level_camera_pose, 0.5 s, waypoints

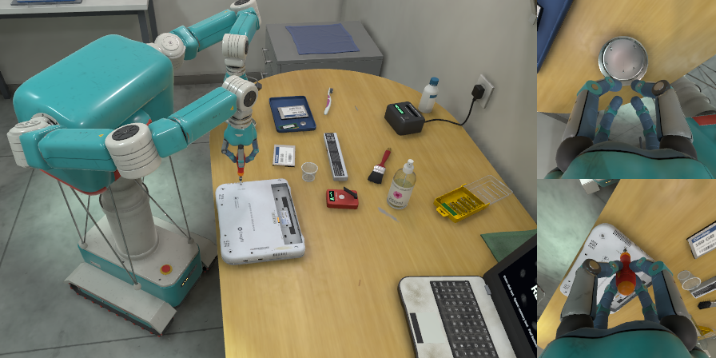R -53 792 897, 0 100 1, 100 0 6, 17, tips 0 -15 122, 14 0 122, 0 15 122, -16 0 122. L -82 834 1214, 0 100 0, 15 0 -99, 22, tips 0 18 123, 18 0 123, 0 -18 123, -18 0 123. Base. Camera 1674, 2 69 72, 100 -3 0
R487698474500600501600500506017t500500500i500500500m500500500r500500500 L480709553500600500515500401022t500500500i500500500m500500500r500500500 B500500500

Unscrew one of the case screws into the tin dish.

R487698474500600500549500413003t501529477i460506463m505460462r539508466 L480709553500600500515500401023m500499500
